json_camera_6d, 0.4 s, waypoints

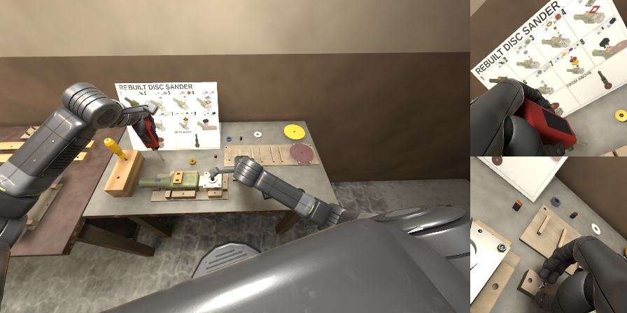R 18 76 699, -1 59 81, -4 -81 59, 17, tips 15 31 125, 23 62 125, 6 63 125, -10 40 66, -22 39 59. L -287 -73 559, 0 59 81, 11 80 -59, 36, tips 15 -21 124, 21 -71 126, 4 -71 125, -12 -70 121, -28 -67 109. Base. Head -17 53. Camera 641, 0 -59 -81
{"right": {"position": [0.018, 0.076, 0.699], "rotation": [-0.999, 0.028, -0.027, -0.039, -0.805, 0.592], "gripper": 0.017, "thumb": [0.015, 0.031, 0.125], "index": [0.023, 0.062, 0.125], "middle": [0.006, 0.063, 0.125], "ring": [-0.010, 0.040, 0.066], "little": [-0.022, 0.039, 0.059]}, "left": {"position": [-0.287, -0.073, 0.559], "rotation": [0.994, -0.087, 0.066, 0.109, 0.802, -0.587], "gripper": 0.036, "thumb": [0.015, -0.021, 0.124], "index": [0.021, -0.071, 0.126], "middle": [0.004, -0.071, 0.125], "ring": [-0.012, -0.070, 0.121], "little": [-0.028, -0.067, 0.109]}, "base": [0.000, 0.000, 0.000], "head": [-0.304, 0.933]}

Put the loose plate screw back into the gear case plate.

{"right": {"position": [0.018, 0.076, 0.698], "rotation": [-0.999, 0.028, -0.027, -0.039, -0.805, 0.592], "gripper": 0.004, "thumb": [0.015, 0.038, 0.125], "index": [0.023, 0.055, 0.126], "middle": [0.006, 0.057, 0.125], "ring": [-0.010, 0.040, 0.066], "little": [-0.021, 0.039, 0.059]}, "left": {"position": [-0.287, -0.073, 0.558], "rotation": [0.994, -0.086, 0.067, 0.109, 0.803, -0.587], "gripper": 0.021, "thumb": [0.017, -0.058, 0.111], "index": [0.020, -0.051, 0.120], "middle": [0.004, -0.061, 0.122], "ring": [-0.011, -0.063, 0.119], "little": [-0.028, -0.067, 0.109]}, "base": [0.000, 0.000, 0.000], "head": [-0.303, 0.933]}
